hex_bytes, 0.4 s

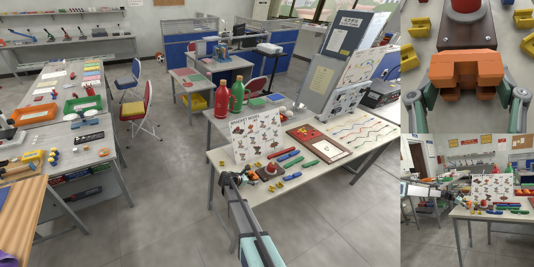R 320 895 677, 81 44 39, 43 0 -90, 63. Base. Camera 926, 0 63 78, 100 0 0

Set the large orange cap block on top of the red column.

8CD8057A67FC7E57F371D800800800
